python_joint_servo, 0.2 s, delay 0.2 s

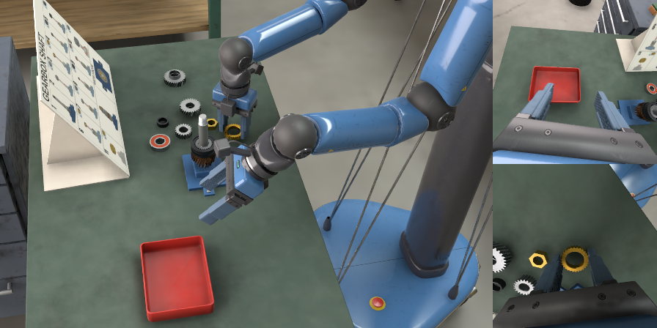R joints -22 16 70 0 -85 -31, 493 -45 25, 0 0 -100, -80 59 0, 47. L joints 17 8 99 19 -69 152, 614 309 189, 66 -11 -74, -17 -98 0, 74. Torso joints 845. Base. Camera 740 1129 1155, -16 -67 -72, -98 21 3
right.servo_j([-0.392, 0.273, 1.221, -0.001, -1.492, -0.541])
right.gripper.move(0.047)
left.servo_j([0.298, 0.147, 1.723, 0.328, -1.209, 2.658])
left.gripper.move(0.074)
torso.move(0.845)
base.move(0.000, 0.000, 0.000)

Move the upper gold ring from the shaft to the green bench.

right.servo_j([-0.393, 0.279, 1.181, -0.001, -1.457, -0.541])
right.gripper.move(0.061)
left.servo_j([0.297, 0.147, 1.724, 0.328, -1.208, 2.658])
